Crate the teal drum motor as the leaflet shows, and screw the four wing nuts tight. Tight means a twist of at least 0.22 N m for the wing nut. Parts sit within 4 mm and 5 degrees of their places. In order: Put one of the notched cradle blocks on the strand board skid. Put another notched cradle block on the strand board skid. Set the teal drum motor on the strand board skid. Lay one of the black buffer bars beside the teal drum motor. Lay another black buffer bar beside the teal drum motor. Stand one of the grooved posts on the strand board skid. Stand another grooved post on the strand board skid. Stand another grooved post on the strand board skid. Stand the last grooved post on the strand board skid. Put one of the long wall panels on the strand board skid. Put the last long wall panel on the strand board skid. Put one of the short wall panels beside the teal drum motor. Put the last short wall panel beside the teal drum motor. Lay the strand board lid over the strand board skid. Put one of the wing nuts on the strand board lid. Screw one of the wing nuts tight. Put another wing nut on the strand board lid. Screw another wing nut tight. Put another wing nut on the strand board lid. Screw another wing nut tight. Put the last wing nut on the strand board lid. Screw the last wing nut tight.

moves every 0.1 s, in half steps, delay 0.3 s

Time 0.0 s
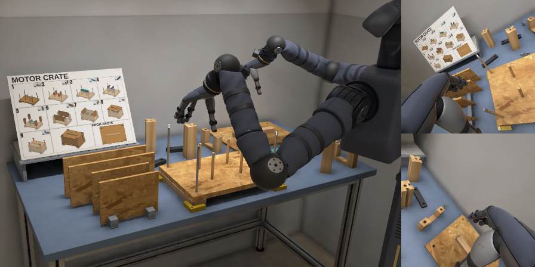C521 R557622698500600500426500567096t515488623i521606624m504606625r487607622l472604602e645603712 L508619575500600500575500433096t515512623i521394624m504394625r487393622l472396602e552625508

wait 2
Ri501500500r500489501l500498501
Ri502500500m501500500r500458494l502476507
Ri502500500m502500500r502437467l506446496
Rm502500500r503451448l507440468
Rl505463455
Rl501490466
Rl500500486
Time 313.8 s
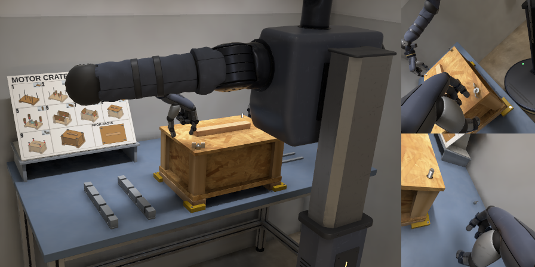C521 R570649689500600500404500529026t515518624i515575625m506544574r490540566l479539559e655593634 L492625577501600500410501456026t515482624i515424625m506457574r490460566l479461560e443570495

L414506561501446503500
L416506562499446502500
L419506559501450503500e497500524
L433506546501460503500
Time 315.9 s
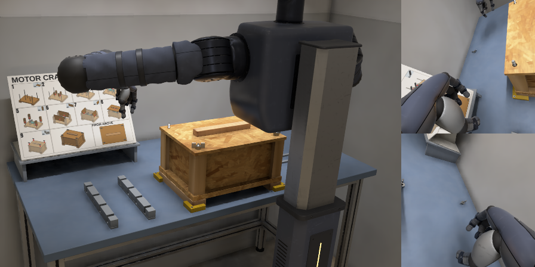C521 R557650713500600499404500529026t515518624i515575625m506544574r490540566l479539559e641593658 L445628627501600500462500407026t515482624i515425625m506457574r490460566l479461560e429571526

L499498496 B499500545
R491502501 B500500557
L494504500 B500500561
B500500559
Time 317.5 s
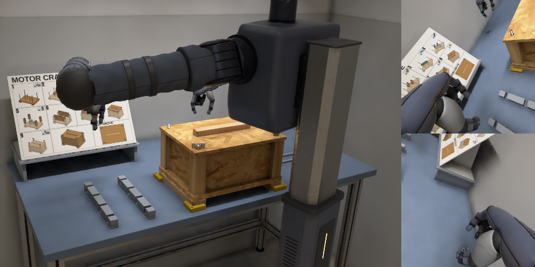C521 R512649704500600500400500502026t515518624i515575625m506544574r490540566l479539559e608593674 L427627590500600500489500401026t515482624i515425625m506457574r490460566l479461560e440571489

hold
R500506500e500508500 L500508500e500508500
R500522500e500522500 L500522500e500522500
R500540500e500536500 L500538500e500536500
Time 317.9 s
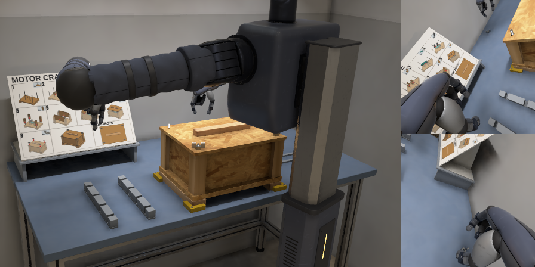C521 R512649704500600500400500502026t515518624i515575625m506544574r490540566l479539559e608593674 L427627590500600500489500401026t515482624i515425625m506457574r490460566l479461560e440571489

R500550500e498544499 L500548500e500544500
R500550500e499546497 L500550500e500546500
R500542500e500542500 L500544500e500540500
R500540500e500542500 L500540500e500540500
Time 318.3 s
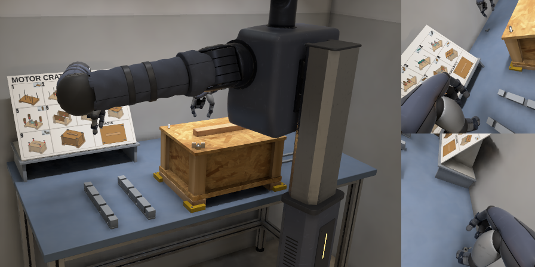C521 R512655704500600500400500502026t515518624i515575625m506544574r490540566l479539559e608600674 L427633590500600500489500401026t515482624i515425625m506457574r490460566l479461560e440578489

R500534500e502538501 L500532500e500540500
R500520500e501528503 L500520500e501530498
hold
hold
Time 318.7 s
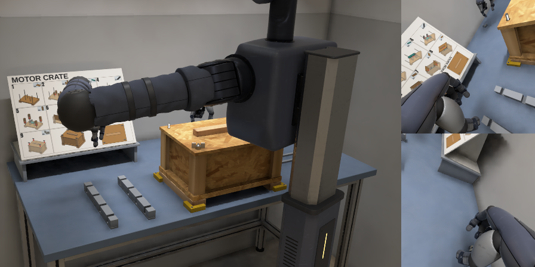C521 R512665704500600500400500502026t515518624i515575625m506544574r490540566l479539559e608609674 L427643590500600500489500401026t515482624i515425625m506457574r490460566l479461560e440588490

hold
hold
R499504502t500501500
R492512520t500502500i500499500
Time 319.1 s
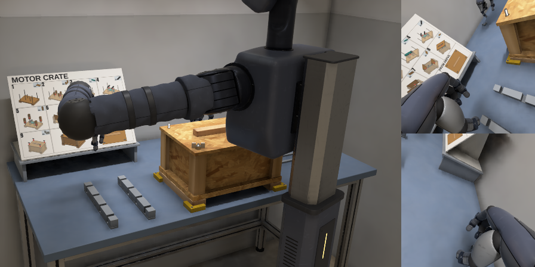C521 R512666704500600500400500502026t515518624i515575625m506544574r490540566l479539559e608611675 L427644590500600501489501401026t515482624i515425625m506457574r490460566l479461560e440589489

R483520541t500506499i500495499m500500499r500500499l500500499
R475530561t500501500i499500500m501500500r499500500l500500501 L500500500
R471538573t500504500i500496500m500500499r500500499l500499500
R476534564t500501501i500499501m500500501r500500501l500500501
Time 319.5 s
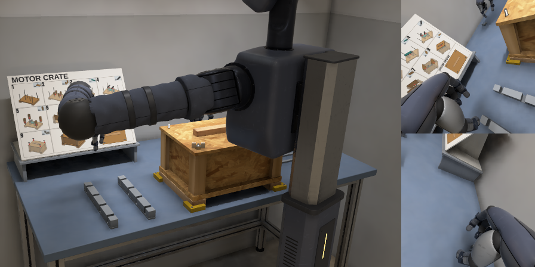C521 R511668707500600500400500502024t515520624i515574625m506544574r490540566l479539559e604612675 L427644590500600500489500401026t515482624i515425625m506457574r490460566l479461560e440589489

R481524547t500502500i500497500r501500500
R490512524502502501500t500499500i499500500
Ri500499500
Rt500499500r499500500
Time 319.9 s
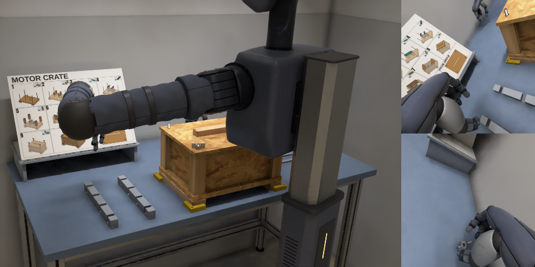C521 R505675721500600499400500502019t515523624i515572626m506544574r490540566l479539560e588614674 L427644590500600500489500401026t515482624i515425625m506457574r490460566l479461560e440589489

hold
B500500501
B500500510
B500500527
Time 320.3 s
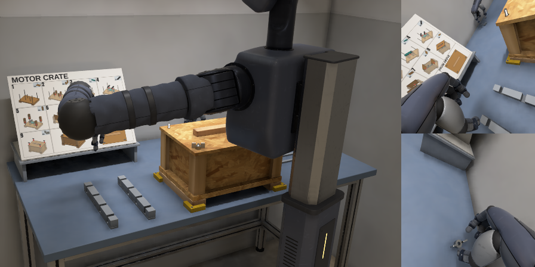C521 R504676722500600500400500503020t515522624i515571626m506544574r490540566l479539560e587614673 L427644590500600500489500401026t515482624i515425625m506457574r490460566l479461560e440589489

R496498499 L499500496 B500500545
R495498496 B500500556
R495498496 B500500560
B500500556
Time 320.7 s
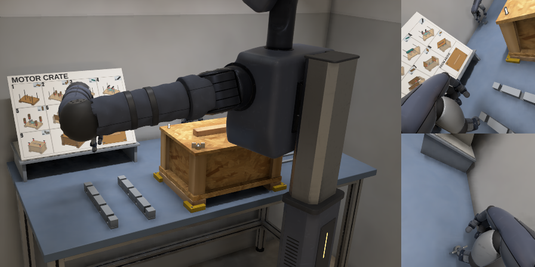C521 R496676719500600500400500498020t515522624i515571626m506544574r490540566l479539560e577614675 L426644583500600500494500400026t515482624i515425625m506457574r490460566l479461560e444589480

B500500546
R503500503 B500500530
R503500503 B500500512
R505500504 L501500504
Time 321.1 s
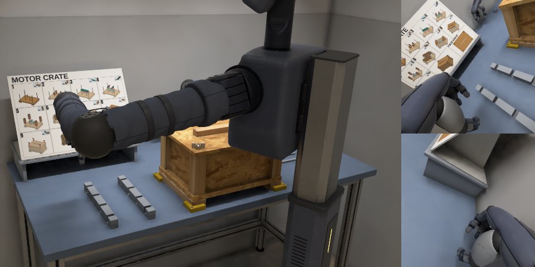C521 R466676704500600500402500480020t515522624i515571626m506544574r490540566l479539560e556614674 L421644557500600501512501401026t515482624i515425625m506457574r490460566l479461560e458589460

hold
hold
hold
hold
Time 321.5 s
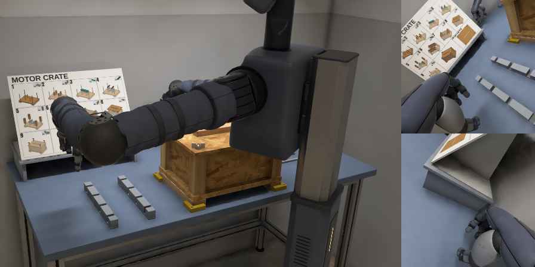C521 R461676700500600500403500477020t515522624i515571626m506544574r490540566l479539560e554614674 L421644552500600501515501401026t515482624i515425625m506457574r490460566l479461560e459589458

hold
hold
R523500513500502500500
R548500527500506500500
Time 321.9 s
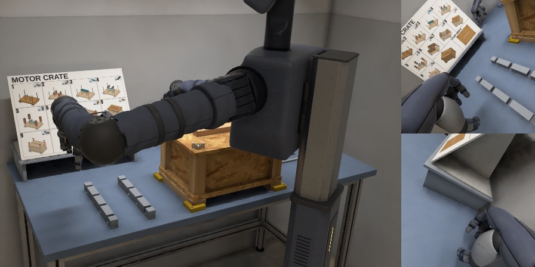C521 R461676700500600500403500477020t515522624i515571626m506544574r490540566l479539560e554614674 L421644552500600500515500401026t515482624i515425625m506457574r490460566l479461560e459589458

R575500542500508500500
R590498549500508500500
R599500554500510500500
R598500555498510499500
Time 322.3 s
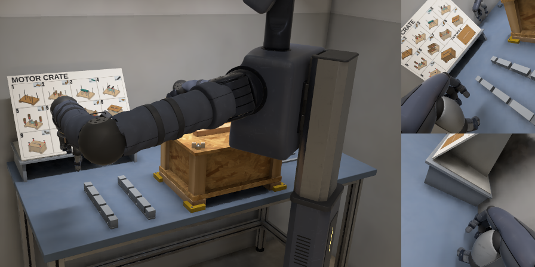C521 R468676704500600500402500480020t515522624i515571626m506544574r490540566l479539560e563614677 L421644552500600501515500401026t515482624i515425625m506457574r490460566l479461560e459589458

R596500555498510499500
R591500551500510500500e564482509
R574500540500508500500e550482507
R552500529500506500500
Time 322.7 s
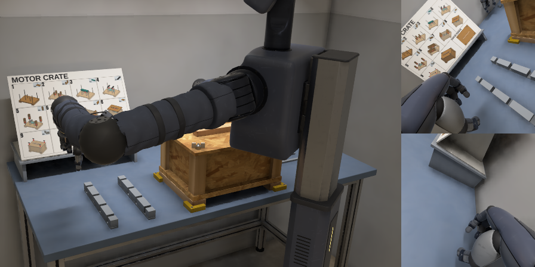C521 R489676716500600500401500487020t515522624i515571626m506544574r490540566l479539560e580613680 L421644553500600501515500401026t515482624i515425625m506457574r490460566l479461560e459589458

R527500515
hold
hold
hold
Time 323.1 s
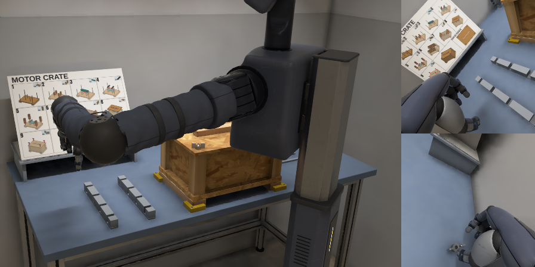C521 R504676724500600500400500492020t515522624i515571626m506544574r490540566l479539560e588610681 L421644552500600500515500401026t515482624i515425625m506457574r490460566l479461560e459589458

R500522500
R499542497498498499500
R499550497
R500542500
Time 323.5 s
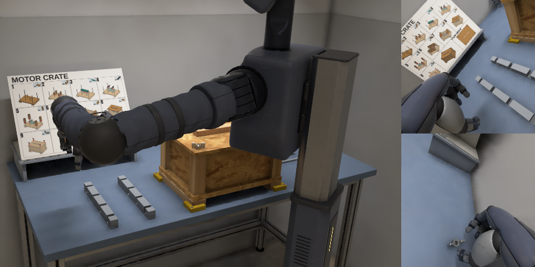C521 R504676724500600500400500492020t515522624i515571626m506544574r490540566l479539560e587611681 L421644552500600500515500401026t515482624i515425625m506457574r490460566l479461560e459589458

R500524500
hold
hold
R500502500
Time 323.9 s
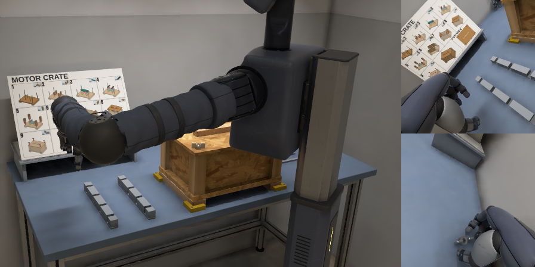C521 R504686724500600499400500492020t515522624i515571626m506544574r490540566l479539560e583615679 L421644553500600500515500401026t515482624i515425625m506457574r490460566l479461560e459589458

Rt500503500i500496500
Rt500504500i500495500
R502502501501500498500i500495500
Rt500504501i500494500
Ri500494500
